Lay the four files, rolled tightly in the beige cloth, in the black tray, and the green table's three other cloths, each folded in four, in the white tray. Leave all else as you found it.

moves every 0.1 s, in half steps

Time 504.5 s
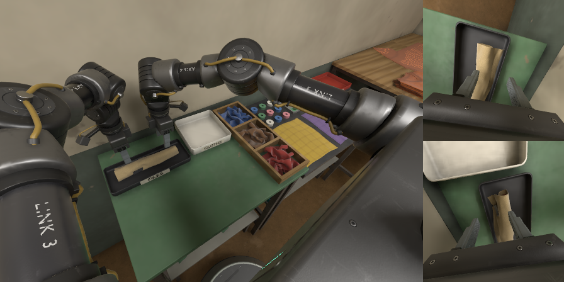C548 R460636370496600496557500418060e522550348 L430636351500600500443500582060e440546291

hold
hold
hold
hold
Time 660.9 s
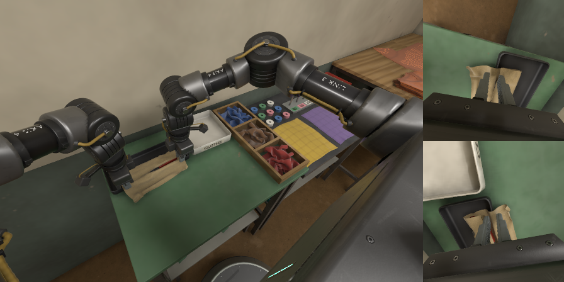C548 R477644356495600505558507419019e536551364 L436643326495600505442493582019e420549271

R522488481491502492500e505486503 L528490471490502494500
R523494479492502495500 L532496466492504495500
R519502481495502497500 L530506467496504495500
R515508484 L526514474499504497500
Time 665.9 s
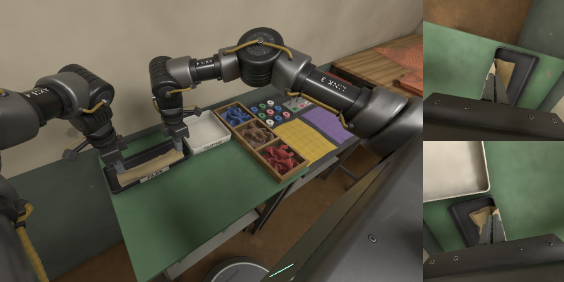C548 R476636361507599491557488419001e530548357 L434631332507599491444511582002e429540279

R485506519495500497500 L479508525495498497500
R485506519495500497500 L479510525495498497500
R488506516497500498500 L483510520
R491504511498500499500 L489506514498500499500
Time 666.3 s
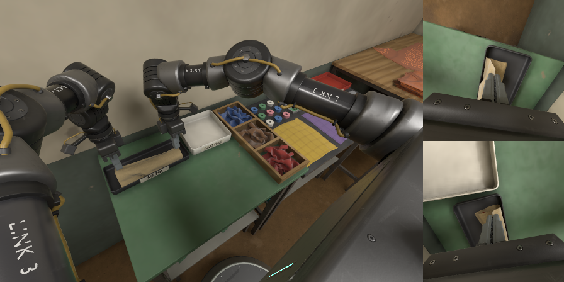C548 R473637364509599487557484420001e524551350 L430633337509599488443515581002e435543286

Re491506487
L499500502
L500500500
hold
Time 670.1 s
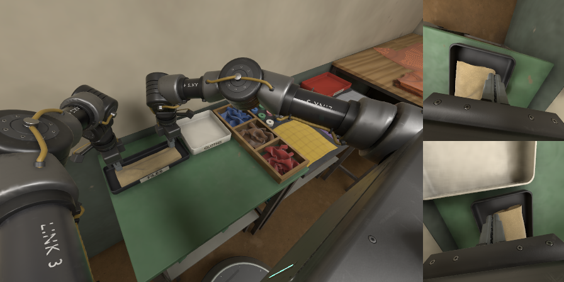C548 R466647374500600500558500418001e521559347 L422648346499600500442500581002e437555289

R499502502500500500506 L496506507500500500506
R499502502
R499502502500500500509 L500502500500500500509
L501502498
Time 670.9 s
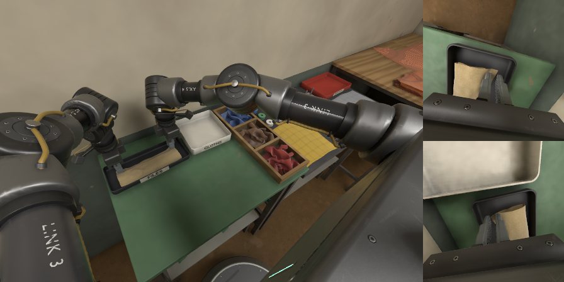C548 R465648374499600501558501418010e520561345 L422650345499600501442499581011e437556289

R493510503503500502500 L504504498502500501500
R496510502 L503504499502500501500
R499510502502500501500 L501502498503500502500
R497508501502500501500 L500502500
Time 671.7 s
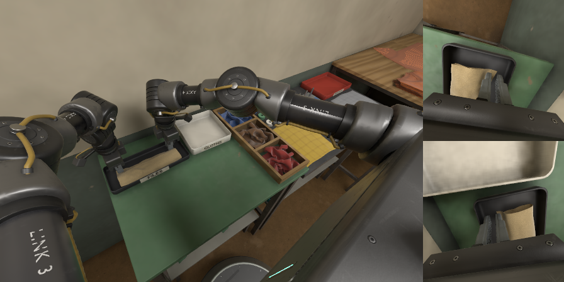C548 R463651376496600505558506418010e520563345 L422651346496600505442494581011e434556287

R497494505503500502500 L497494505503500502500
R500486500 L499484502
R501474498500500500500 L500474500
R504466498 L501466498
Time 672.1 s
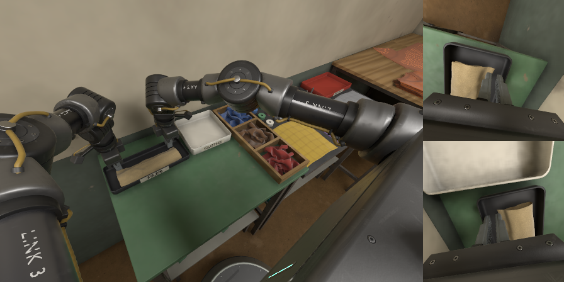C548 R463647376496600506558507419010e521561346 L421647347496600506442492581011e433554286

R506462494 L503462495
R511458490 L506456490e491460487
R515452488 L508452484
R516456486 L510456480
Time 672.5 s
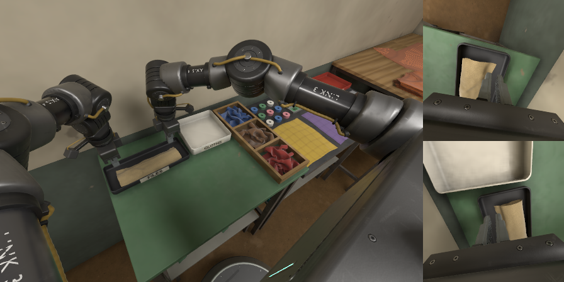C548 R465638374496600506558507419010e525552351 L423637344495600506442492581011e431546283

R515466488 L509468482
R509480494 L504482490
hold
L500500500
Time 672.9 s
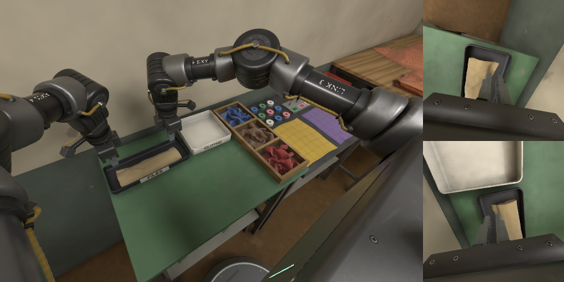C548 R466634373496600506558507419010e527548354 L424634342495600506442492581011e429543280

hold
R501500498500500500505 L501498498500500500505
R509496494498500499500 L504496490498500499500
R515490488497500498508 L509492482497500498508
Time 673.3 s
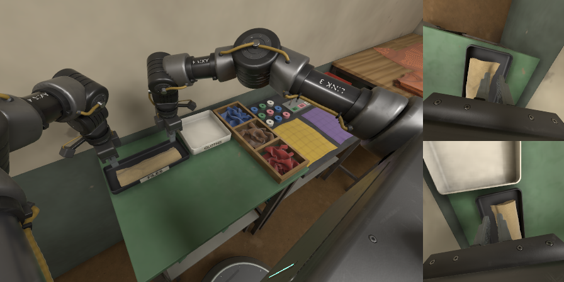C548 R467634372496600505558506418019e528547355 L424634341496600505442493581019e429543280

R523486482497500498500 L514486471495500497500
R527484477495500497503 L518480464493500496503
R525484480495500497500 L516482468495502497500
R520486484495500497500 L512488474495502497500
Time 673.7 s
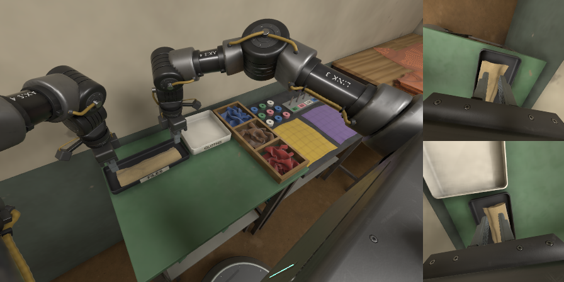C548 R472631368498600502558503418021e532544359 L427630335498600502442498582022e426540276

R511494490 L506494487
L502498497
hold
R502500501
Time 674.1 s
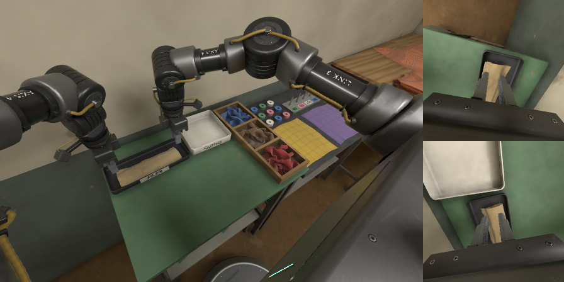C548 R473630367499600501558502418021e533543360 L428630334499600501442499582022e426539275

R503498502
R511494509 L507496497
R521488518 L513492491
R541482533499500497500 L521486485
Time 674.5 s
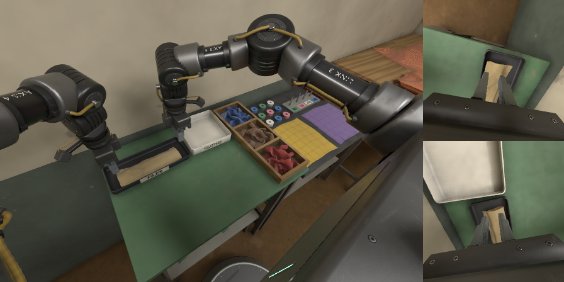C548 R476629370499600501558501418021e535542362 L429629332499600501442499582022e425539275

R555474547499500497503 L530482479500498500500
R566470556 L538480474
R571472560e565470544 L542482472498500499500e494480484
R571480560498500499500 L541484474
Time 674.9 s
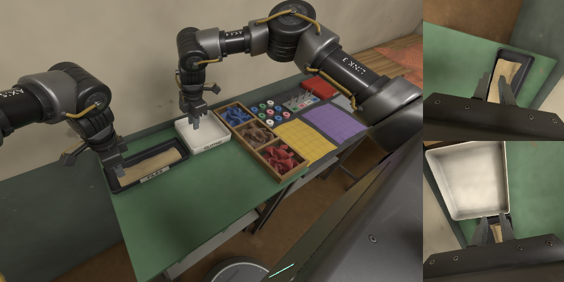C548 R490623381500600501558501418024e547537370 L437625327499600500442499581022e424535271

R569486559 L538490474
R567494559 L538498474
R567500559 L538502474
R572504562 L541504474
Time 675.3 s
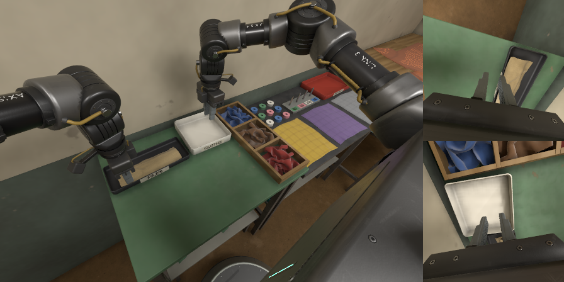C548 R505622394500600500558500418024e560535378 L445625321499600500442499581022e422534269

R573506563500502500500 L543504473
R574506566500504500500e557498522 L546506472
R572506562 L543506473
R563504554501502498500 L538506477
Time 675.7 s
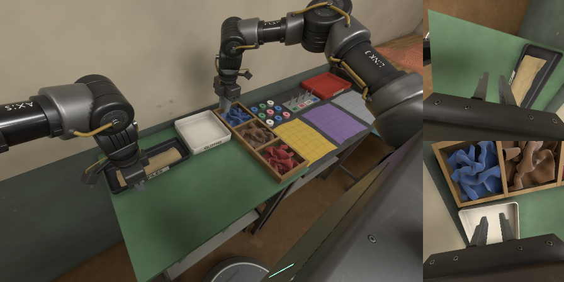C548 R520624407500600500556500417024e572535383 L454626316499600500442499581022e422535269

R553504548 L533506481e502498504
R540504535500502500500 L523506486e502496504
R525504523 L514502490
R512502510 L508500495
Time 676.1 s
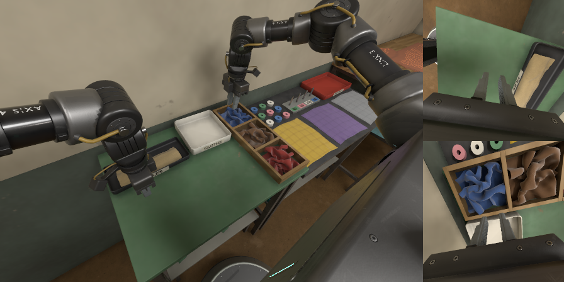C548 R528624414500600500555500417024e578536385 L458627313499600500442499581022e423534270

R503500502
hold
hold
hold
hold
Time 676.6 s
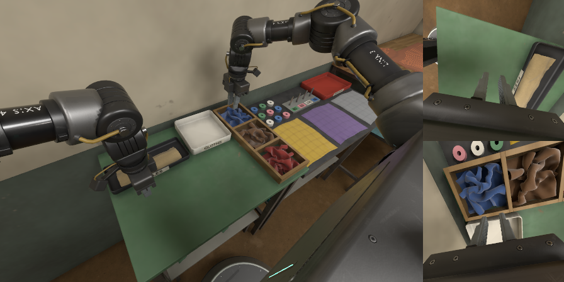C548 R528624414500600500555500417024e579536385 L458627313499600500442500581022e423535270

R515504514
R530510531500500500497
R548516547
R557520555
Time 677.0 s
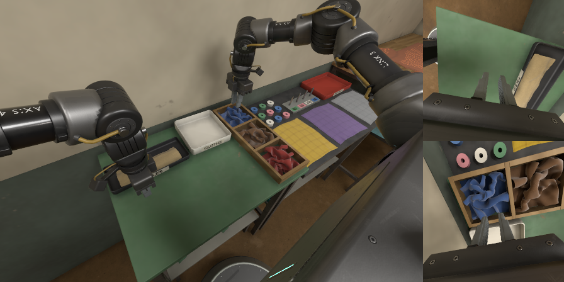C548 R534626420500600500555500417021e582537386 L458627313499600500442500581022e423535270

R553518551
R539514539
R519506522
hold
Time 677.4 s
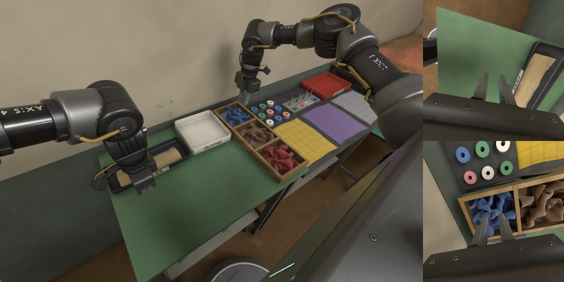C548 R542629428500600500555500417021e584540387 L459627313499600500442500581022e423535270

hold
hold
R491504485
R480510468500502500497
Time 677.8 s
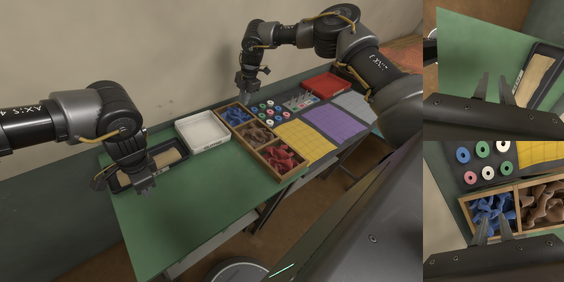C548 R541630427500600500555500417021e585540387 L459627313499600500442500581022e423535270

R467518451
R459524438499500502500e496504500
R459528438
R467528448
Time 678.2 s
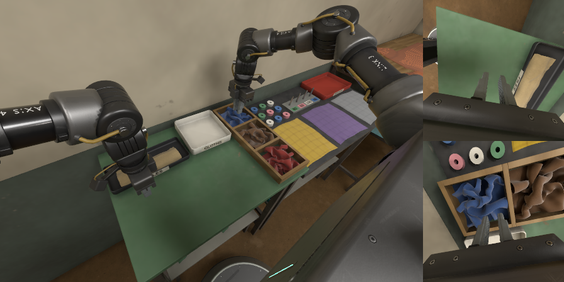C548 R534634416500600500555500416018e583542387 L458627313499600500442500581022e423535270

R475530461
R486530474
R492532483
R493530488
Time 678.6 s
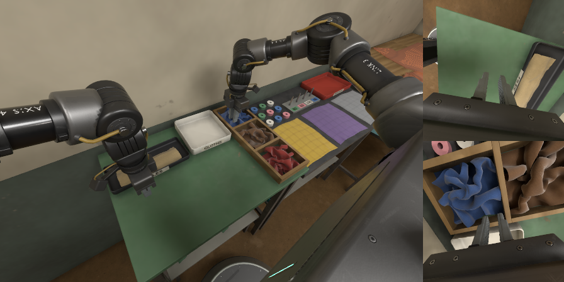C548 R530641409500600500555500416018e581546387 L458627313499600500442500582022e423535270

R495530492
R497528498
R500528500
R502526501
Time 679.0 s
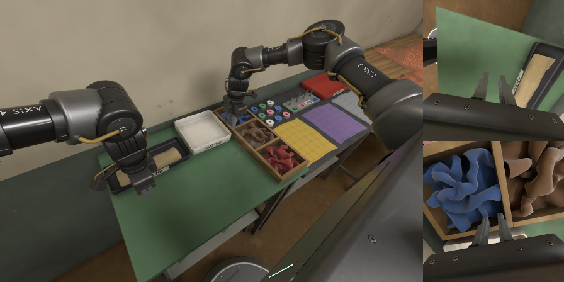C548 R529647409500600500555500416018e580550387 L458627313499600500442500581022e423535270

R500522500
R500518500
R501516498
R500512500
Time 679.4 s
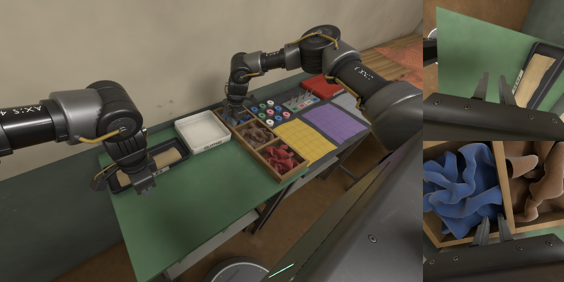C548 R529651408500600500555500416018e579553387 L458627313499600500442500581022e423535270

R500506500
hold
hold
R502502501500498500500
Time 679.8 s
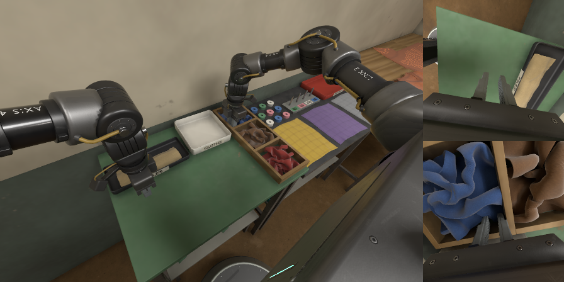C548 R529651408500600500555500416019e579553387 L459627313499600500442500581022e423535270

R504498505
R506500509 L500500500
R506502509
R504506505
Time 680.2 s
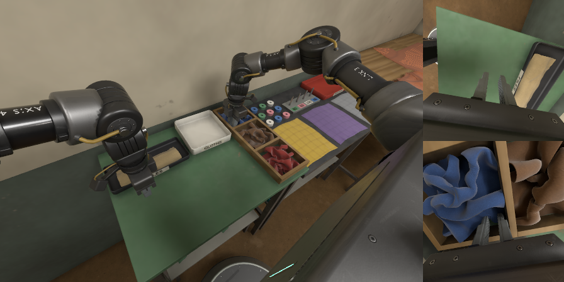C548 R530652410500600500555500417018e580553388 L459627313499600500442500582022e423535270

R502508501
hold
hold
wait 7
R501508498500500500495
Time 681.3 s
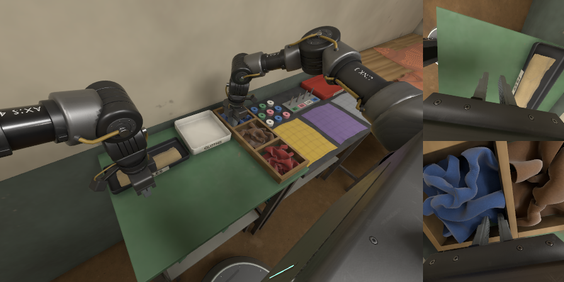C548 R530652410500600500555500417018e580553388 L458627313499600500442500581022e423535270

R501506498
R502506497498500499491
hold
R503506495498500499490
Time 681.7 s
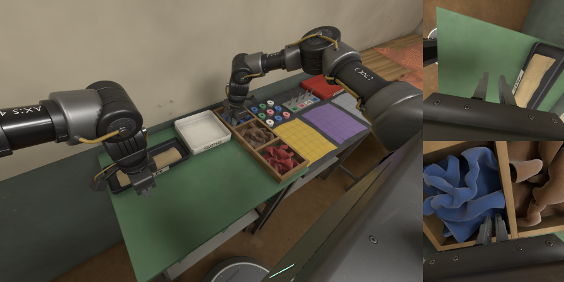C548 R530652410500600501555501417009e580553388 L458627313499600500442500581022e423535270

hold
R505506496
R505506496
hold
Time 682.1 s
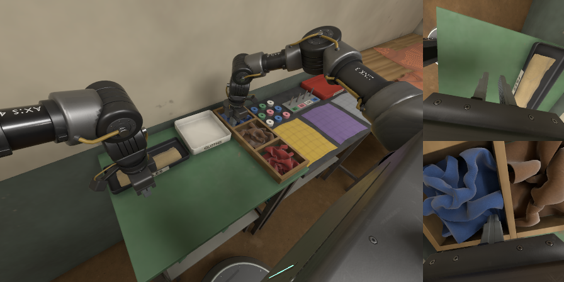C548 R531652409500600501555501417000e581553388 L458627313499600500442500581022e423535270

R502506497
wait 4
R500490500498500499510
R501480498
R501478498498504499500
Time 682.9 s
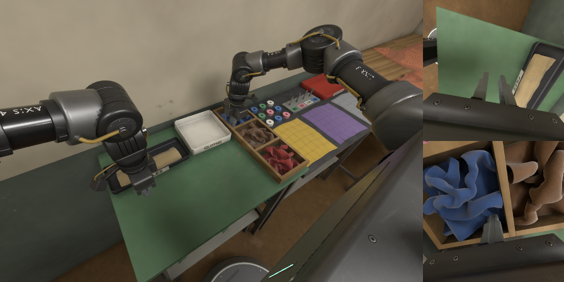C548 R531650409500600500555500417003e581552388 L458627313499600500442500581022e423535270

R501480498498508499508
R500482500498514499500
R500484500500522500500
R502486501500528500500
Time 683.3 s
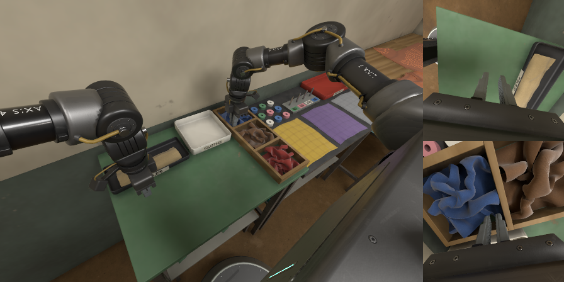C548 R531646409500600499547499412011e581550388 L458627313499600500442500582022e423535270

R503488502500532500504
R502488501500534500500
R500490500500536500500
R500494500500536500500
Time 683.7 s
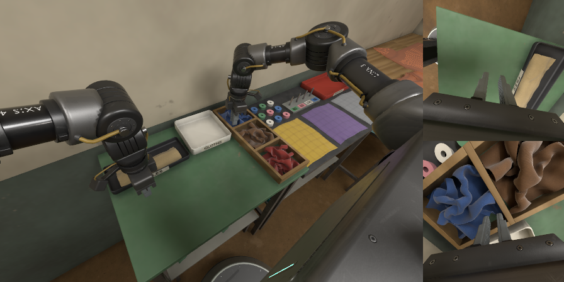C548 R531644410500600499523499403015e583550388 L458627313499600500442500581022e423535270

R500496500500534500500
R502498501500534500500
R500498500500532500503
R501498498500532500500
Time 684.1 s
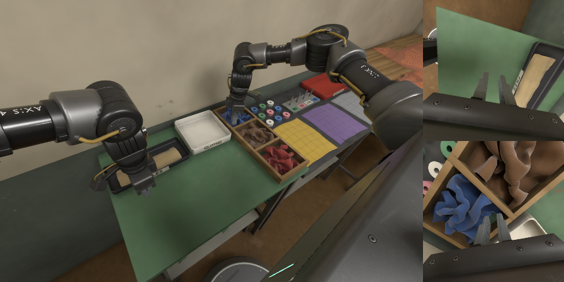C548 R531643410500600499498499400015e584552388 L458627313499600500442500581022e423535270

R501498498500532500500e504498500
R501500498500536500500
R501498498500536500500
R501498498500536500500e500492500
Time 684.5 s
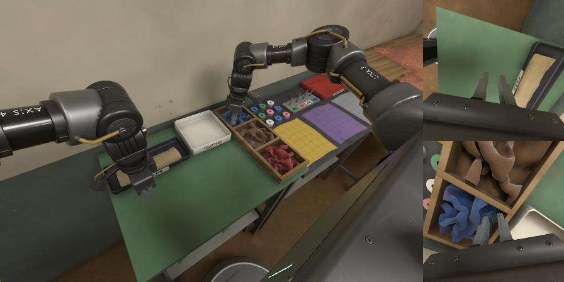C548 R531643409500600499473499404018e584552388 L458627313499600500442500581022e423535270

R504500498500538500500
R502498497500538500500
R502500497500536500500
R501500498500536500500
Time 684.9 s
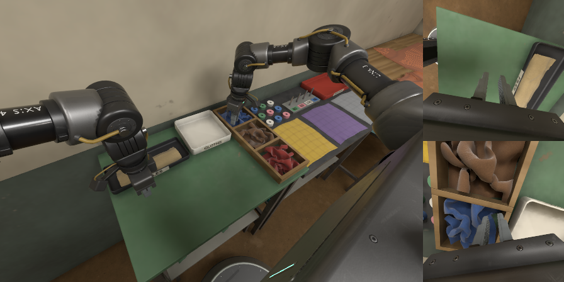C548 R532643409500600499448499415018e585552389 L458627313499600500442500581022e423535270

R501500498500536500500e504500500
R501500498500532500500e498492499
R502498497500528500500e498490499
R502498497500526500500
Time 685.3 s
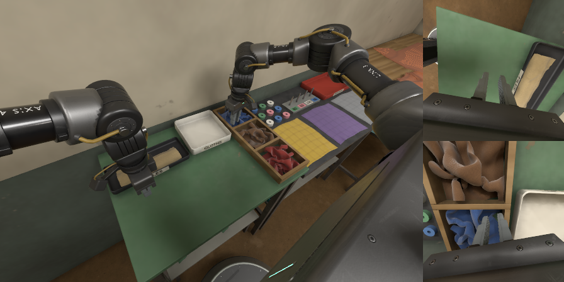C548 R532643409499600500429499430018e585551389 L458626313499600500442500581022e423534270

R502500497500524500500
R500500500500522500500
R500500500500516500500
R501500498500512500500
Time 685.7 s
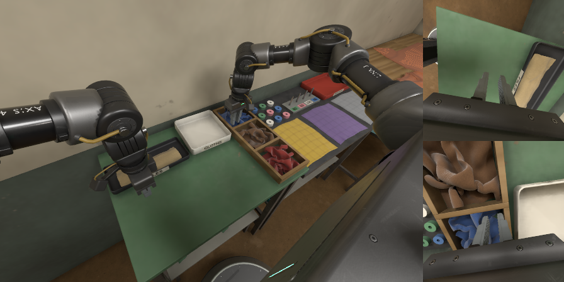C548 R532643408499600500419499442018e586552389 L458627313499600500442500581022e423535270

R501498498500508500500
hold
R500500500
hold
hold
